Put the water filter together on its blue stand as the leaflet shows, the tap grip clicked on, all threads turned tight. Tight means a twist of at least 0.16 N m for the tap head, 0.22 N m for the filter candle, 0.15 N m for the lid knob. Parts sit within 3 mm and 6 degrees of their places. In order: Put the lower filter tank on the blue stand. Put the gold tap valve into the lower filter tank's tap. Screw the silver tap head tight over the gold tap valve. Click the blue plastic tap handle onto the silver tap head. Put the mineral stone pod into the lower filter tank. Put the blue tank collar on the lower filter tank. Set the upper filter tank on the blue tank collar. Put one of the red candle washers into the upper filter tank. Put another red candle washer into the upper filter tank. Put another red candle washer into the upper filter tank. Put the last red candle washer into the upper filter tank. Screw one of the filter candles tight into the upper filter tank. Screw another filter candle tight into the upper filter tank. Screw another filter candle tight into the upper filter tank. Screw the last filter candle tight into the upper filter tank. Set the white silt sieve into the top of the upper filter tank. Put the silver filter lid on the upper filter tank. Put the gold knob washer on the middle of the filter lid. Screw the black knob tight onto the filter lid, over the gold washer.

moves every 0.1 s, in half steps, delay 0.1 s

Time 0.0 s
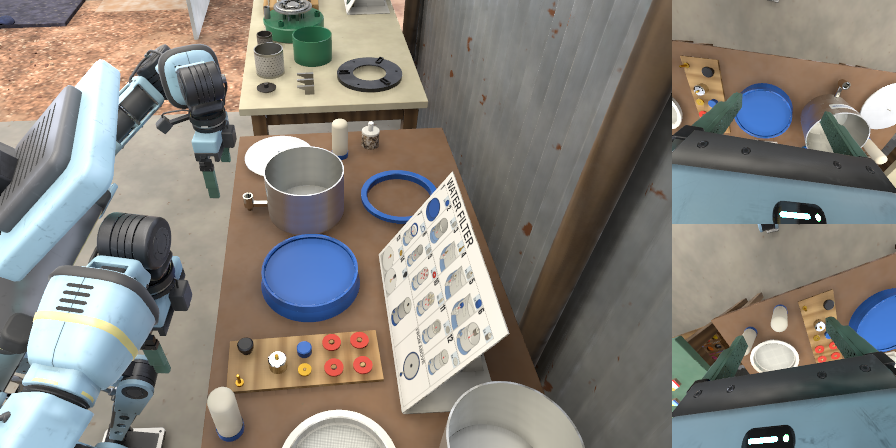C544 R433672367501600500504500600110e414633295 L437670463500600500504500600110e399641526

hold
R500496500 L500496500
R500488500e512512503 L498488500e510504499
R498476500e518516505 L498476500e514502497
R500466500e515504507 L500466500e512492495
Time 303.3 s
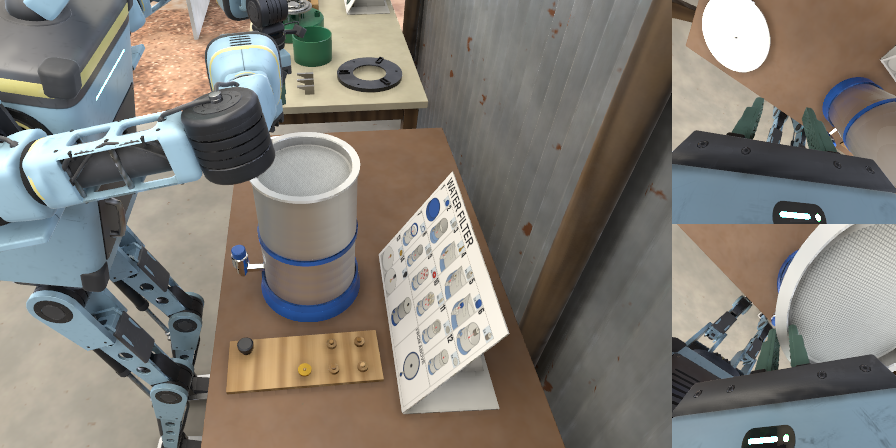C544 R460654461502600499592498461014e465590386 L461662531500600500548500412055e408600587

hold
R500502500500500502523
hold
hold
hold
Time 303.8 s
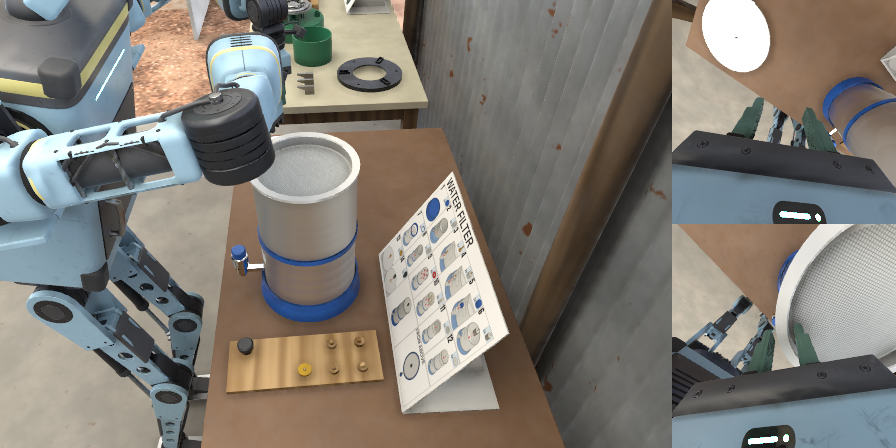C544 R460654461502600499592498461036e465590386 L461662531500600500548500412055e408600587

hold
hold
R500474496 L497520516500502500500
R501448488 L494544532500506500471
R503442456 L490568551500508500500
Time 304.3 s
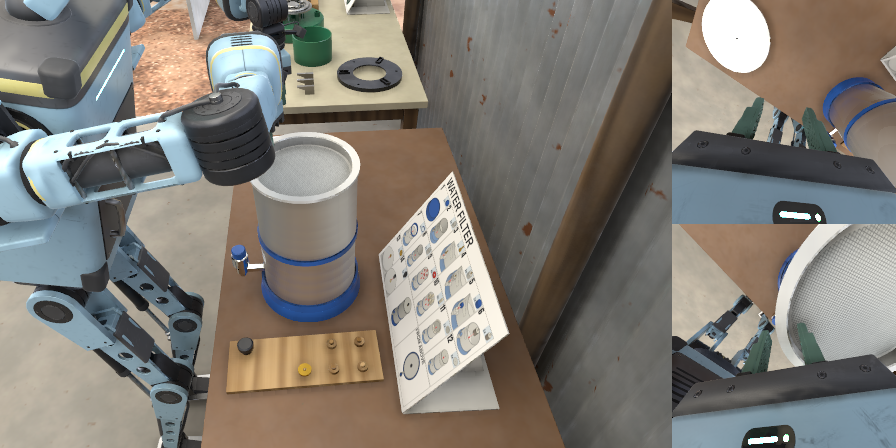C544 R460652461501600499592499461037e465590385 L461663532500600500547500412055e407601587

R504450417 L486584563500510500500
R506464389 L485594567500512500500
R505478377e473490378 L487596569500512500500
R505488375500498502500e463498374 L487598573500512500500
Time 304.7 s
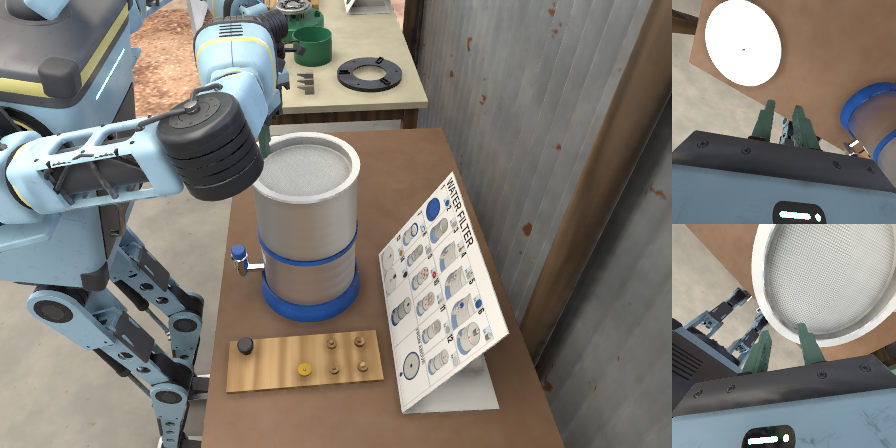C544 R461641445502600499592498461037e463585368 L459681545500600500540500408026e399607590

R505488375e453506375 L485598573500512498500
R507488373e441512380 L485594571500512498500
R507490375e434516386 L487592569502512500500
R506488381500500502500e427516397 L490584563502512500500
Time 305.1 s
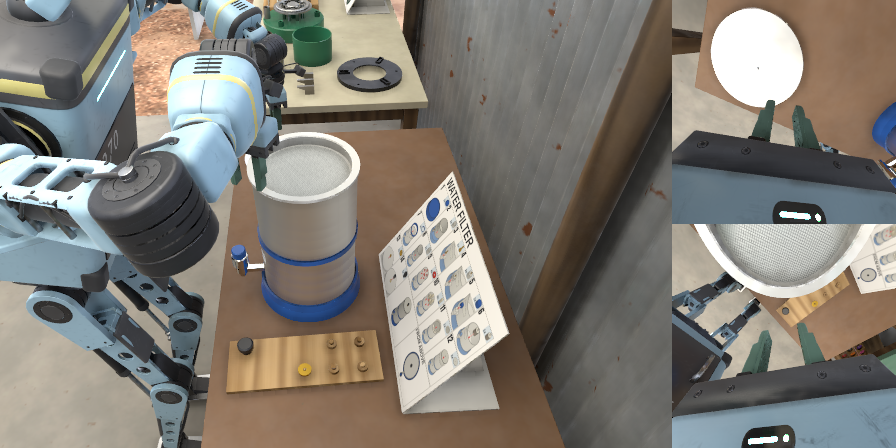C544 R462639421501600500592499462037e453586341 L456700559500600499533500405026e394611591

R504490391 L488578553500510500500
R504490416 L493562539500506498500
R502496442 L494554526
R502498470 L499540516500502500500
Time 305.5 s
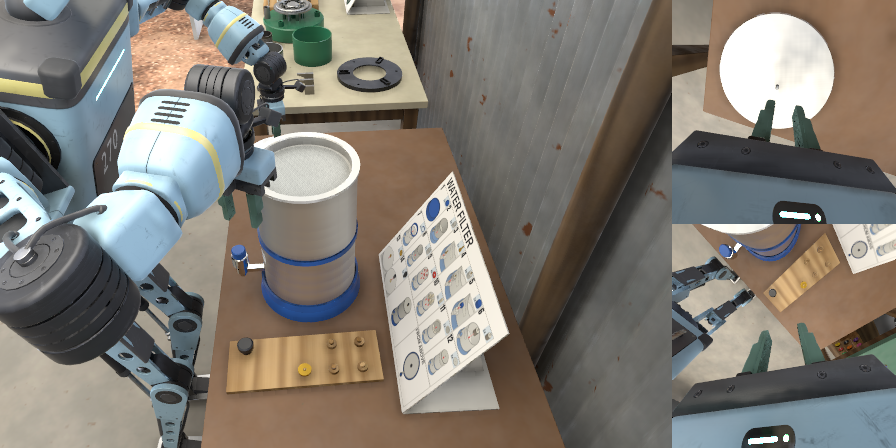C544 R463636396500600501592500462037e438590322 L454718571499600500525500403026e397614590

L499528510500502500500
R502500500 L500514504
hold
L500500500
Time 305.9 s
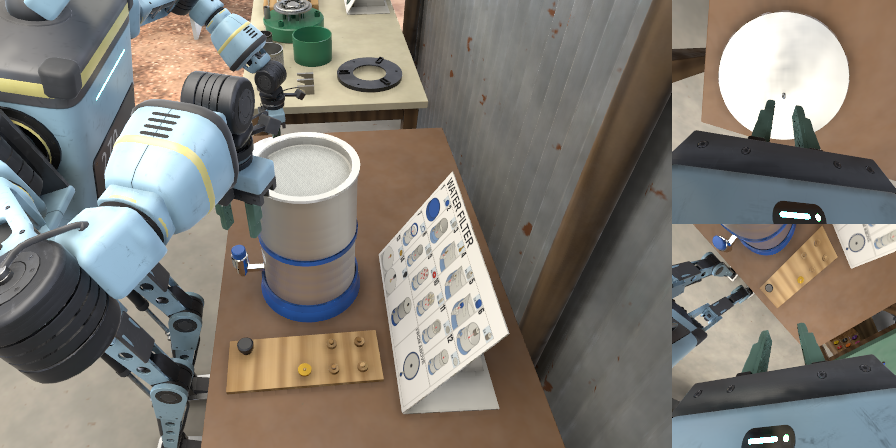C544 R463636391500600500592500462037e435590319 L453726574500600500523500403026e399617589

hold
hold
L502514502
L504530504502500498500e522508492
L504538502
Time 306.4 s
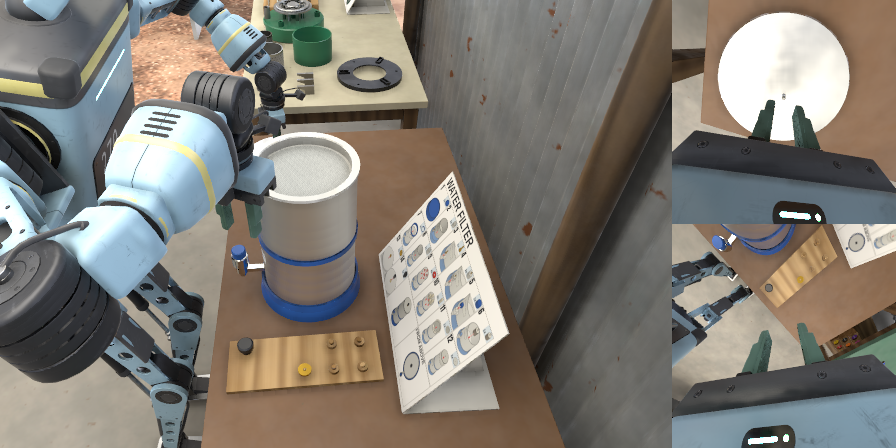C544 R463636391500600500592500462037e435590319 L453727575500600500524500403026e400617589

L504536502
L500530500
L500522500
hold
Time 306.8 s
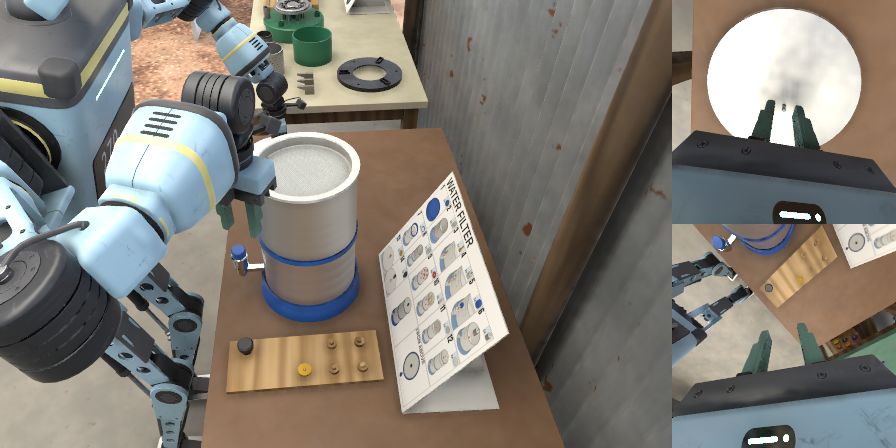C544 R463636391500600500592500462037e435590319 L454734575501600500523500403026e405620587

hold
L500500500
L500500500500500500474
hold
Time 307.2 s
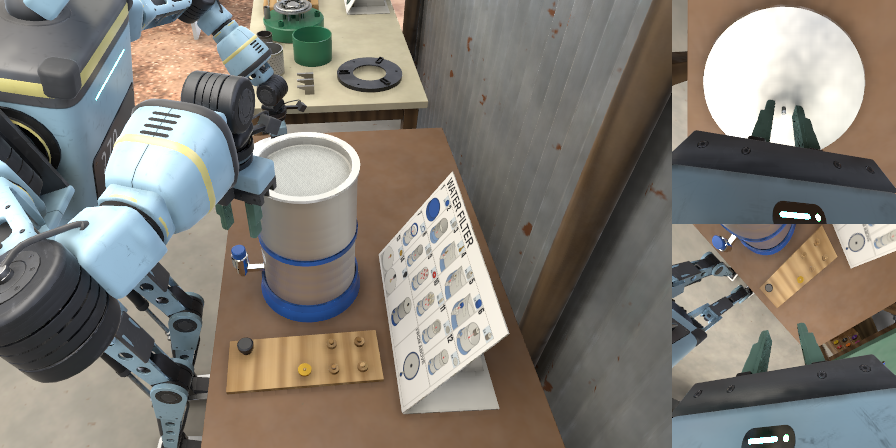C544 R463636391500600500592500462037e435590319 L454736575501600500523500403026e405621586

hold
hold
hold
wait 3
L500474500
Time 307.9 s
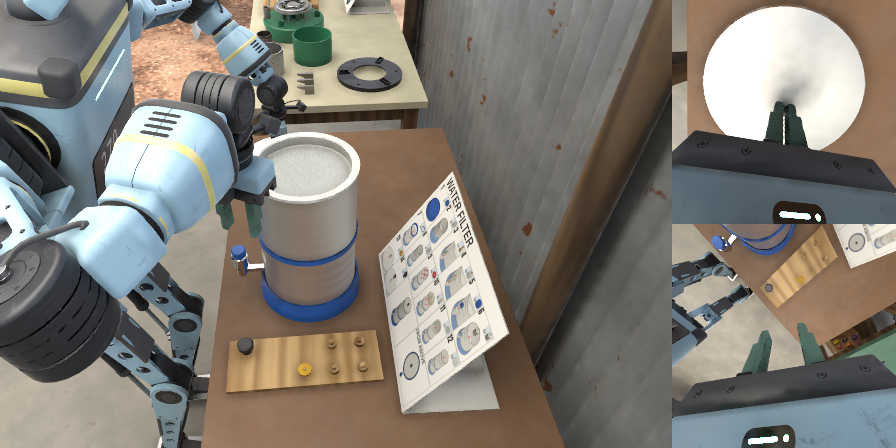C544 R463636391500600500592500462037e435590319 L454736575501600500523500403005e406621586

L502446496
L505418482500502500500
L505402464500506500500
L510398445500508500500
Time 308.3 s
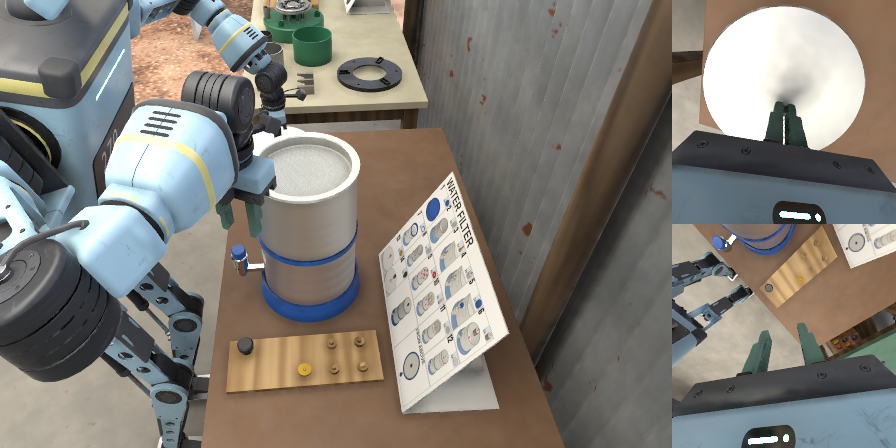C544 R463636391500600500592500462037e435590319 L454723572501600501522500403005e400617589

L513402431498508502500
L517404425498510502500
L517404425500510500500e510478499
L517404423500510500500e520476497
